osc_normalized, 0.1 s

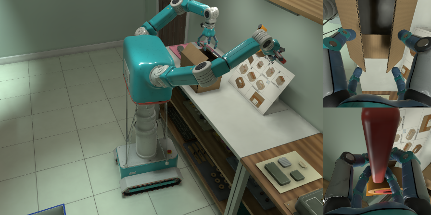R 571 -448 469, 74 36 -56, -60 73 -32, 27, tips 0 -17 122, 22 0 122, 0 23 123, -18 0 122. L 419 19 301, 0 0 -100, 61 79 0, 90, tips 0 51 123, 52 0 124, 0 -52 123, -51 0 124. Base. Camera -345 -1536 1112, 23 76 -61, 96 -27 2

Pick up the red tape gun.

[0.003, 0.012, 0.031, -0.132, -0.094, 0.099, 0.82, 0.000, 0.000, 0.000, 0.000, 0.000, 0.000, 0.000, 0.000, 0.000, 0.000, 0.000, 0.000, 0.000, 0.000, 0.000, 0.000, 0.000, 0.000, -0.42, 0.000, 0.000, 0.000, 0.000, 0.000, 0.000, 0.000, 0.000, 0.000, 0.000, 0.000, 0.000, 0.000, 0.000, 0.000]
